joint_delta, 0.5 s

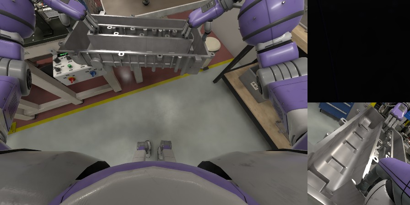R joints 68 33 -29 84 83 -98 -56, 505 -160 1042, 1 1 -100, 1 100 1, 33, tips 19 9 125, 20 56 123, 4 58 122, -12 59 120. L joints 71 38 -22 72 85 -108 -69, 508 272 1062, -2 0 -100, -1 100 0, 58, tips 16 0 124, 21 -73 125, 4 -74 124, -13 -74 121. Torso joints 498. Base. Head 0 69. Camera 105 1 1365, 36 0 -93, 0 -100 0

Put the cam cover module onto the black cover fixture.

R514491490516498496520485t502557480i500486493m500496498r500500500 L504493496524501504522485t503442485i499520494m500507498r500504499 T501 B572460518
